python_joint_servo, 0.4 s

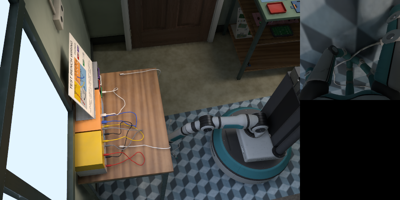R joints 4 82 62 0 36 99, 686 -45 3, 0 0 -100, -24 -97 0, 2, tips 0 -9 135, 113 -37 129, 6 6 136, -6 7 136, -113 -37 129. Torso joints 78. Base. Camera 878 781 2360, -5 -49 -87, -99 11 0
arm.servo_j([0.074, 1.426, 1.078, 0.006, 0.633, 1.730])
arm.gripper.move(0.002)
arm.move_thumb(0.000, -0.009, 0.135)
arm.move_index(0.113, -0.037, 0.129)
arm.move_middle(0.006, 0.006, 0.136)
arm.move_ring(-0.006, 0.007, 0.136)
arm.move_little(-0.113, -0.037, 0.129)
torso.move(0.078)
base.move(0.000, 0.000, 0.000)

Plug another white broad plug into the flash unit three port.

arm.servo_j([0.072, 1.434, 1.072, 0.009, 0.632, 1.729])
arm.gripper.move(0.000)
arm.move_thumb(0.000, 0.008, 0.120)
arm.move_index(0.107, -0.035, 0.134)
arm.move_middle(-0.004, -0.006, 0.122)
arm.move_ring(0.004, -0.005, 0.122)
arm.move_little(-0.106, -0.034, 0.135)
